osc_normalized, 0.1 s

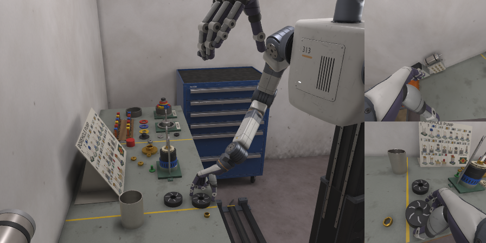R 357 -269 824, 35 35 -87, 71 -71 0, 53, tips 15 0 125, 16 93 126, 6 43 74, -10 41 66, -22 39 60. L 530 191 1496, 0 0 -100, -100 0 0, 96, tips 15 12 123, 21 -106 124, 4 -106 125, -13 -107 122, -28 -104 102. Base. Camera 823 665 1589, -35 -85 -39, -92 38 -1

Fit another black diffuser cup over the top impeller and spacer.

[0.000, 0.000, 0.000, 0.000, 0.000, 0.000, -0.09, 0.000, -0.027, 0.000, 0.000, 0.022, 0.000, 0.000, 0.000, 0.000, 0.000, 0.000, 0.000, 0.000, 0.000, 0.000, 0.000, 0.000, 0.000, 0.000, 0.000, 0.000, -1.00, 0.000, 0.000, 0.000, 0.000, 0.000, 0.000, 0.000, 0.000, 0.000, 0.000, 0.000, 0.000, 0.000, 0.000, 0.000, 0.000, 0.000, 0.000]
